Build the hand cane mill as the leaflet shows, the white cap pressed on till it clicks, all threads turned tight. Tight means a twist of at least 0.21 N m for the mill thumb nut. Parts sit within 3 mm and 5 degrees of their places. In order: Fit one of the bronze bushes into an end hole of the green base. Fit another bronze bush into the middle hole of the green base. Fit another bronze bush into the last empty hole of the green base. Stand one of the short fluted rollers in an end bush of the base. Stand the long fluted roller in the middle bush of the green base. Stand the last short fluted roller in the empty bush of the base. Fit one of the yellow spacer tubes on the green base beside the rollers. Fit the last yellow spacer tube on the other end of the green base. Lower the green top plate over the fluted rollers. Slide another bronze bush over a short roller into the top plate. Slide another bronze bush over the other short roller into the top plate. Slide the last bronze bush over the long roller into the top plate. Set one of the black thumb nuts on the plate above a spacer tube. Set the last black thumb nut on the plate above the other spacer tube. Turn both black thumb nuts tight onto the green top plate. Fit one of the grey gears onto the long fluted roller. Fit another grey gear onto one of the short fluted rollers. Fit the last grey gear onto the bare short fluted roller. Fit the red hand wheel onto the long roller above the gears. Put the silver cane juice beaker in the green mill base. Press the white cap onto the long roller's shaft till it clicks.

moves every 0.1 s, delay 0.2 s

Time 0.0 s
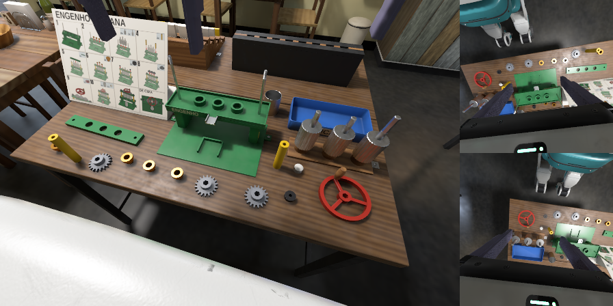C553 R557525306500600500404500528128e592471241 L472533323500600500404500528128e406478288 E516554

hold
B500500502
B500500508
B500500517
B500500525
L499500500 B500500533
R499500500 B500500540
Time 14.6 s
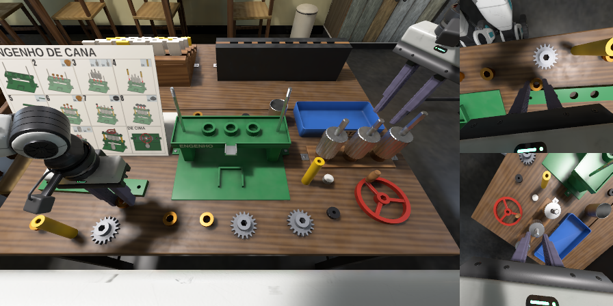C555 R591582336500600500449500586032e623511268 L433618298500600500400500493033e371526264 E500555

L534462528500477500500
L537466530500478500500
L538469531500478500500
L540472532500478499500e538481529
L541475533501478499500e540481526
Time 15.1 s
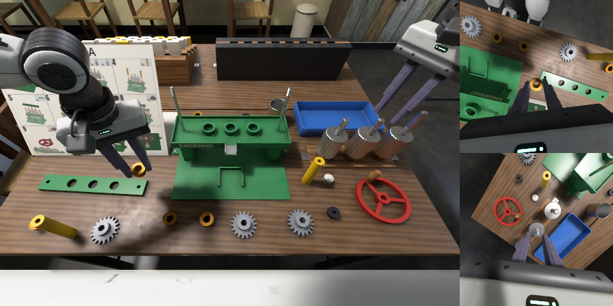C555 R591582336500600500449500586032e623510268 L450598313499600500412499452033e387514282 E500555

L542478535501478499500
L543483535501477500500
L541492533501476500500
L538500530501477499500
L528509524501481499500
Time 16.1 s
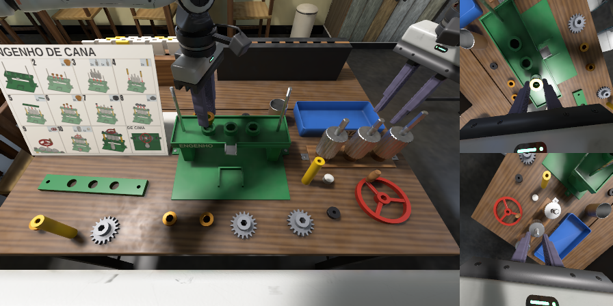C555 R591582336500600500449500586032e623510267 L485591341500600500466500406033e423511300 E500555

hold
hold
L498503500
L498507500
L499509500
L499509500
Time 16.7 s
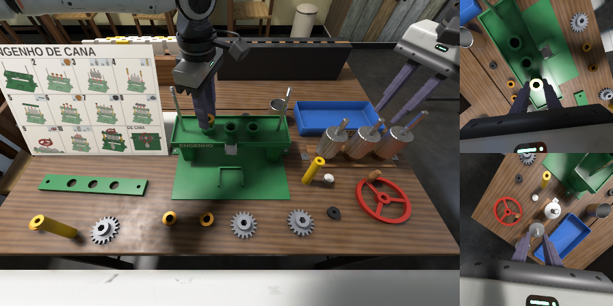C555 R591582336500600500449500586032e623510268 L485593341500600500466500406033e423512301 E500555

L500510499
L500512499
L499512500
hold
hold
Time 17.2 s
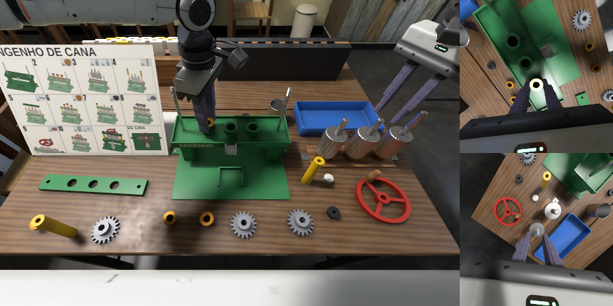C554 R591582336500600500449500586032e623510268 L485596341500600501466501406033e423513301 E500555

hold
L499505500
L499502500499500500510
L499501500499500500508
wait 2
L500498500
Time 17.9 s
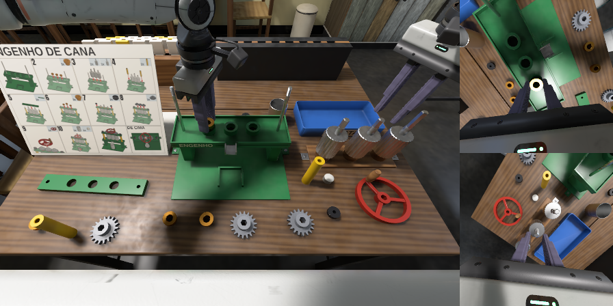C555 R591582336500600500450500586032e623510268 L485596341500600500466500406041e422514301 E500555

L501491499
L501485499
L500488500
L500494500
L501498500
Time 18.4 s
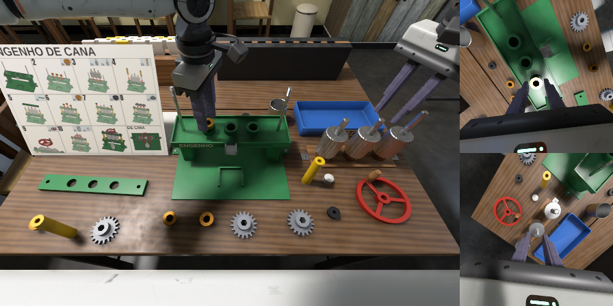C555 R591582336500600500449500586032e623510268 L485592341500600500466500406041e422512300 E500555

L501499500
L500500500500500500473
L500500500
hold
hold
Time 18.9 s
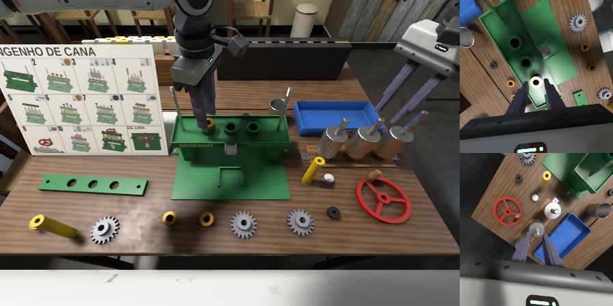C555 R591582336500600500449500586032e623510268 L485591341500600500466500406041e422511300 E500555

hold
hold
L500501500
L500506500e503499501
L500512500
L500513500
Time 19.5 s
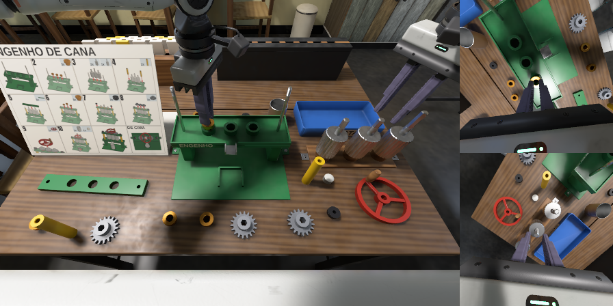C555 R591582336500600500449500586032e623510268 L485591341500600500466500406014e423511300 E500555

L499514500
L499519500
L499522500
L499522500
L499522500
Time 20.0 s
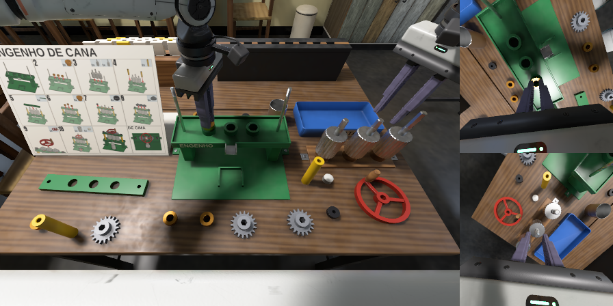C554 R591582336500600500449500586032e623511268 L485595341501600500466501406014e423513302 E500555

hold
hold
L499513500
L499505500500500500540
L499495502500501501500
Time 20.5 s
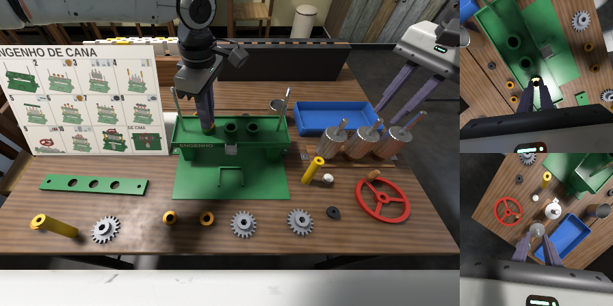C554 R591582336500600500449500586032e623511268 L485595341500600500466500406014e423513302 E500555

L497485505501503502500
L495481513502505503500
L491487523502508504500e511495501
L487499535502510505500e517502504
L483510543503511506500
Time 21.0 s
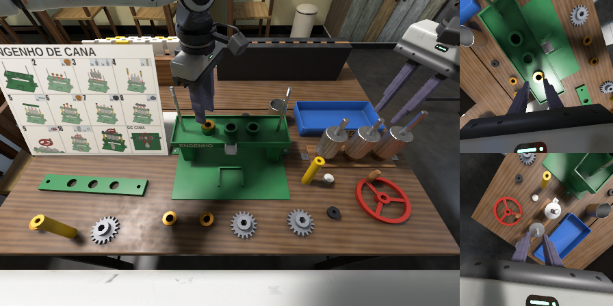C554 R591582336500600500449500586032e623510268 L482589347496600502458500409054e426511301 E500555

L482521546504511507500
L483530546505510506500
L486536540505510505500
L488538532504509505500
L493534521504506504500
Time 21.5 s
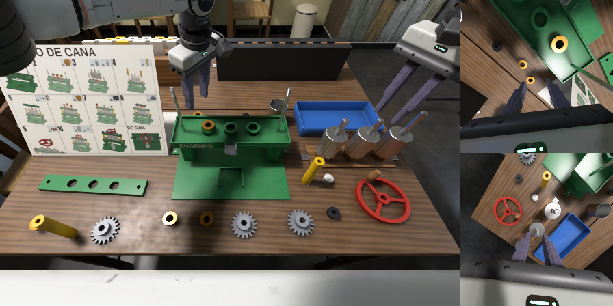C555 R591582336500600500449500586032e623510267 L473601370486599510441499419054e438523305 E500555

L496529512503504502500
L498521506502502501500
L499513503
L500506501
hold
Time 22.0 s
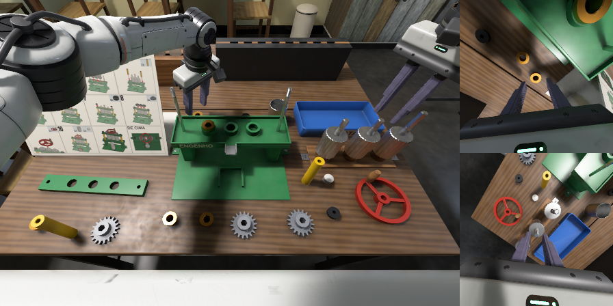C555 R591582336500600500449500586032e623510268 L471615377483597514436500423054e443533305 E500555

L501500500
hold
L500501500
L500508500e503501500
L501516499
L501516499
L500512500
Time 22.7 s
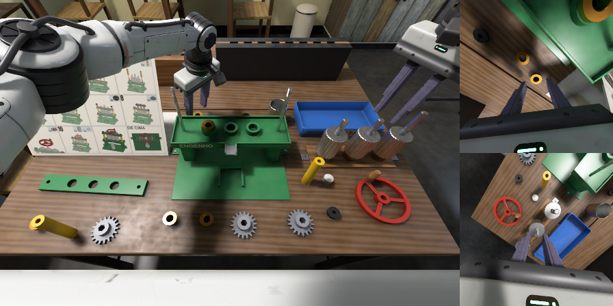C555 R591582336500600500449500586032e623511268 L471618377483597514436500423054e444535305 E500555

L500506500
L500502500
L500501500500501500500
L500500500500501500460
L500500500500500500460
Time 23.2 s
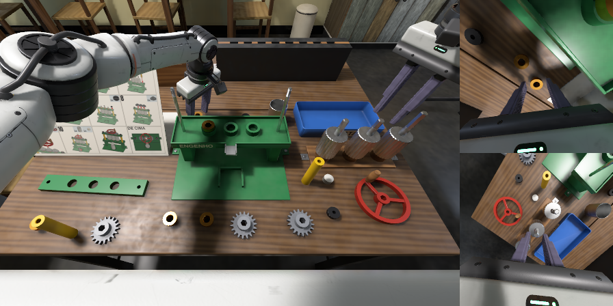C555 R591582336500600500449500586032e623511268 L471622377483597515436500423054e445537305 E500555

L500500500500500500460
hold
L500500500500500500465
hold
hold
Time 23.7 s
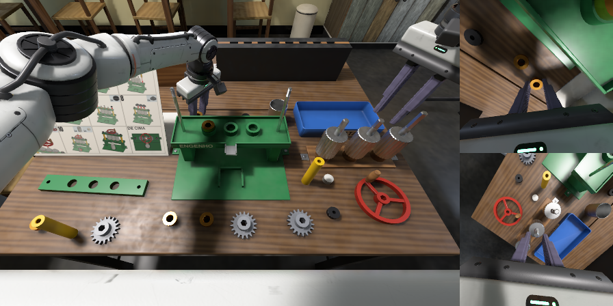C555 R591582336500600500449500586032e623511268 L471623377483597515435500424033e445537305 E500555

hold
L500491499
L502480497
L508465490
L515454481e488465499
L521451474e492461496
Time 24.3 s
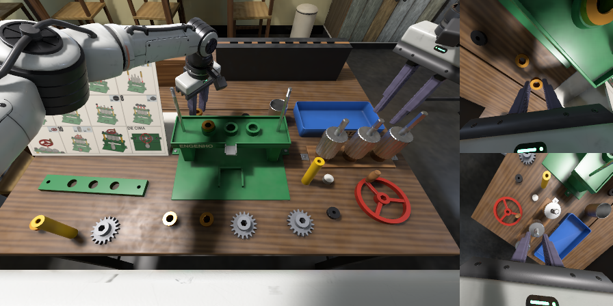C555 R591582336500600500449500586032e623511267 L473614374483597515435500424033e442531305 E500555

L526454467e496465495
L529458462499499500500e500468494
L532464460e503471492
L534474458e509477493
L533484459
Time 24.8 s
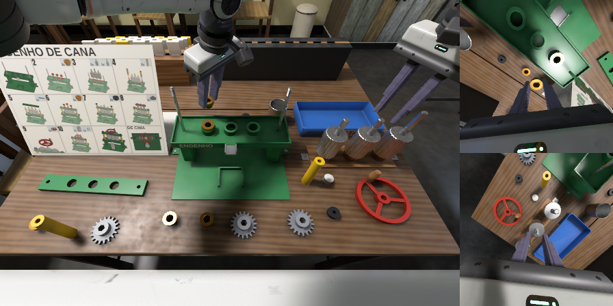C555 R591582336500600500449500586032e623510268 L488589356483597515436501423033e439511302 E500555

L526499467
L518511477
L510515488
L504512496
L501507499
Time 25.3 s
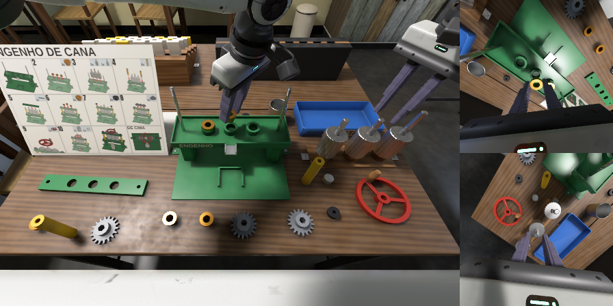C555 R591582336500600500449500586032e623510268 L500589341482597515436500423033e444508301 E500555

L500502500
hold
hold
L499503501
L499506501
L499508500
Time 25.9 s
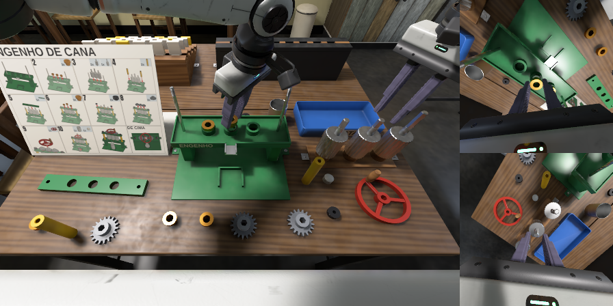C555 R591582336500600500449500586032e623510268 L500591341483597514436500423033e444509301 E500555

L500509500
L500510500
L500511500
L500511500
hold
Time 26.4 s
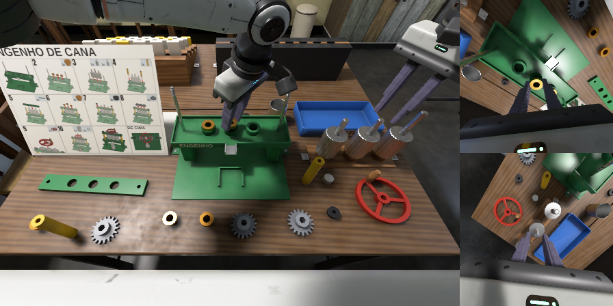C554 R591582336500600500449500586032e623511268 L500594341483597515436500423033e445511302 E500555

hold
L500505500
L500501500499501500510
L500500500499501500508
hold
hold
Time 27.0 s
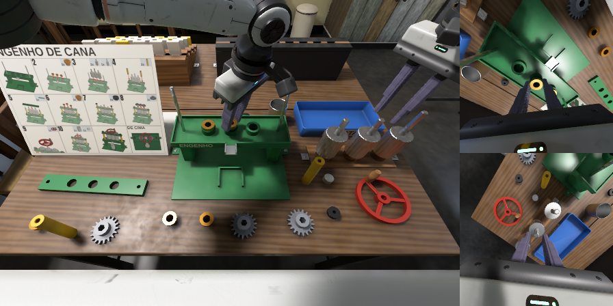C555 R591582336500600500450500586032e623510268 L500595341482597515436500424033e445511302 E500555

L500499500499500499500
L500493500497500497500e494496499
L500488500495500494500e489495499
L500490500492500489500
L500496500489499487473
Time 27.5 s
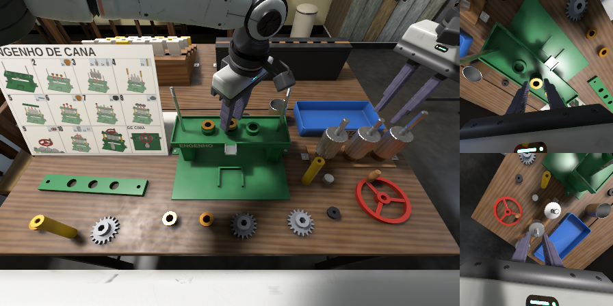C555 R591582336500600500449500586032e623510268 L500592341487599510435500424041e442510302 E500555

L500499500492499491500
hold
hold
L500501500
L499507500
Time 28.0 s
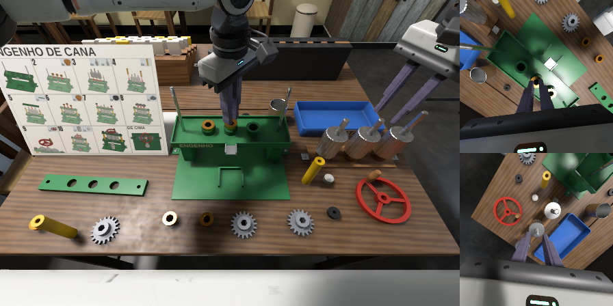C554 R591582336500600500449500586032e623510268 L500591341500600500436500423014e436513303 E500555

L500513500
L500514500
L500513500
L500517500
L500521500
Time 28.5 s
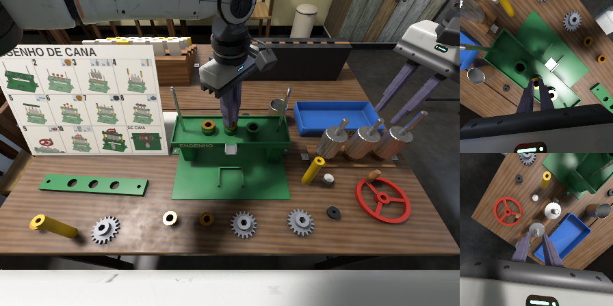C554 R591582336500600500449500586032e623511268 L500594341500600501436501423014e436515304 E500555

L500522500
L500521500
L500520500
hold
hold
L500513500
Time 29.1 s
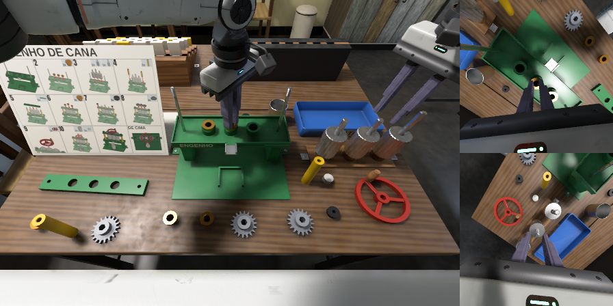C554 R591582336500600500449500586032e623511268 L500595342500600500436501423014e436516304 E500555

L500505500499501500540
L499494502500502501500
L498484505501503501500e503489498
L496480512503505502500
L492486520504508504500
L489498530505510505500
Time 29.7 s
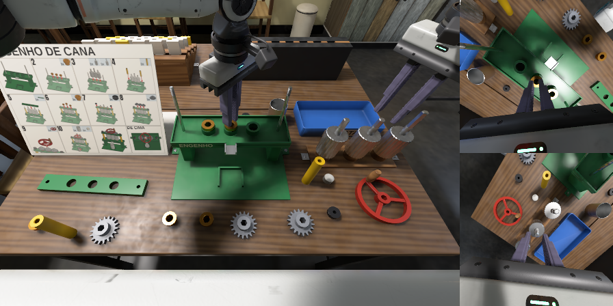C555 R591582336500600500450500586032e623510268 L499591342499600501433500425028e437513303 E500555

L486508537506511505500
L484521540506512505500
L483532540506512505500
L486538534506510504500e508522503
L490539525506508503500e505520502
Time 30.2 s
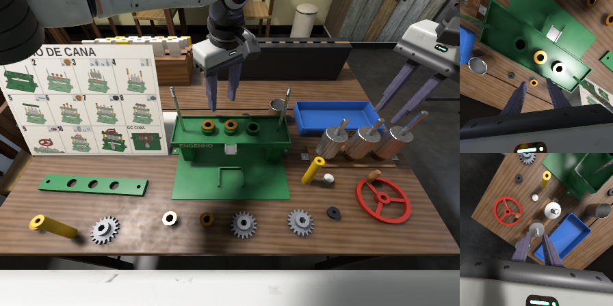C554 R591582336500600500449500586032e623510268 L492595361491599512420500440054e443520304 E500555

L494534515504506502500e504520502
L497529509e504516500
L499520504
L500512501501500500500
hold
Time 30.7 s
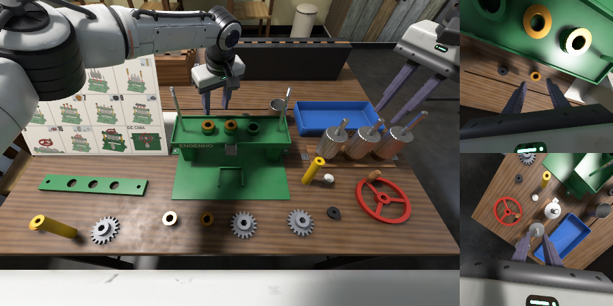C555 R591582336500600500449500586032e623510268 L487613371488598519414499450054e446530305 E500555

L500501500
L500500500
hold
L500502500
L500509499
L501515498
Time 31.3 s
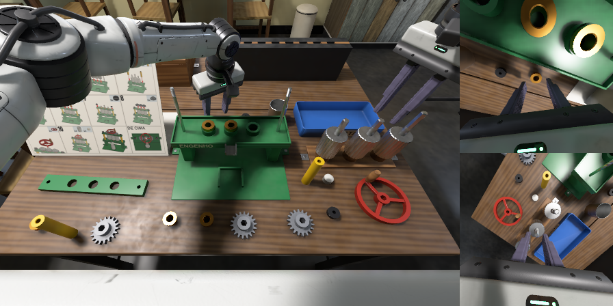C555 R591582336500600500449500586032e623511268 L488616371489597520414500450054e446531305 E500555

L501516498
L500513500
L500507501500501500500
hold
hold
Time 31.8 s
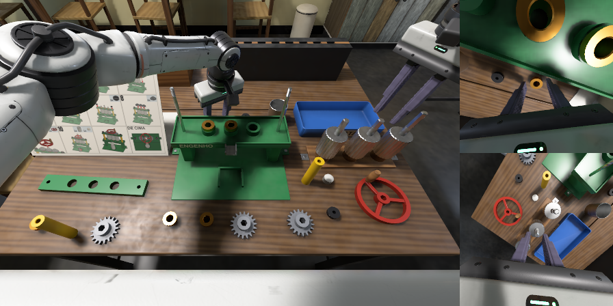C555 R591582336500600500449500586032e623511268 L488622371489597519413500450054e447535305 E500555

L500500499500500500460
L499500500500500500460
L499500500500500500460
L500500500
hold
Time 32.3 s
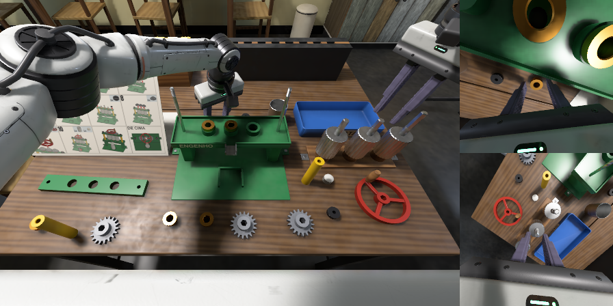C555 R591582336500600500449500586032e623511268 L488623371489597519413500451054e446535305 E500555

L500500500500500500463
hold
hold
L501492500500501500500
L502481498500503500500
L506466494500511500500
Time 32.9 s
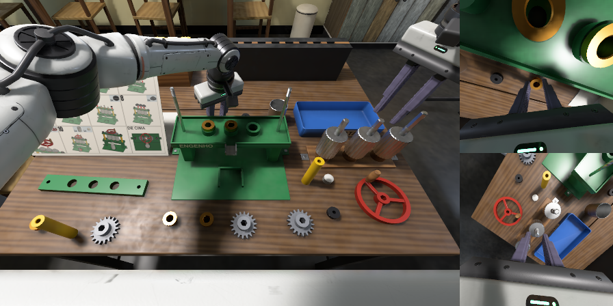C555 R591582336500600500449500586032e623511268 L488622371489597519413500451032e446534305 E500555

L512454489500518500500e485466498
L517449482500523500500
L522451475499525500500
L528456469499528500500
L532463465499530500500
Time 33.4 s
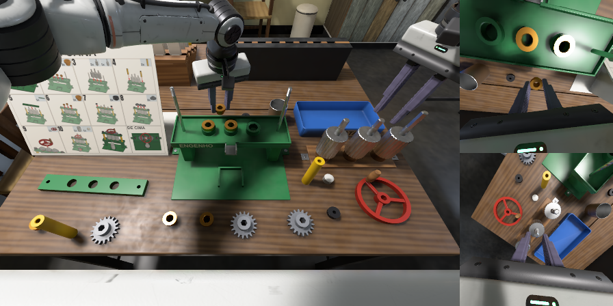C555 R591582336500600500449500586032e623510268 L494600364495597523402500479032e438518304 E500555

L534475463500531500500e499484496
L534487463500531500500e502490497
L527502470499527500500e503500500
L518513479499521500500
L509515489499512500500
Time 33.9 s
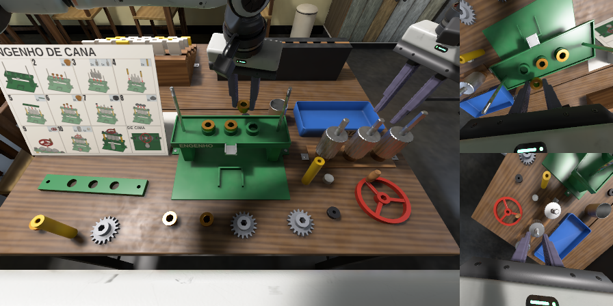C555 R591582336500600500449500586032e623510268 L512585345508597522407500536032e437511302 E500555

L503511497
L500506500
L500502500
hold
hold
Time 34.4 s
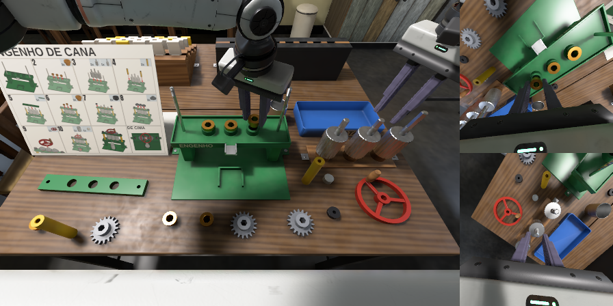C555 R591582336500600500449500586032e623510268 L515591341511598519413500550032e438514303 E500555

L499503501
L499506501501500499500
L500508501
L500509500
L500510500
L500512500
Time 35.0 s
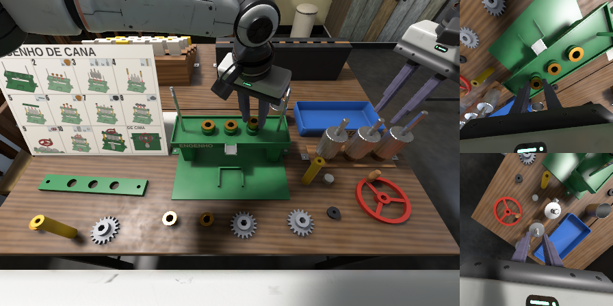C555 R591582336500600500449500586032e623510268 L515594341512597520413500550033e437515303 E500555

L500510500
hold
hold
L499504500
L499501500499500501510
L499501500499500501508
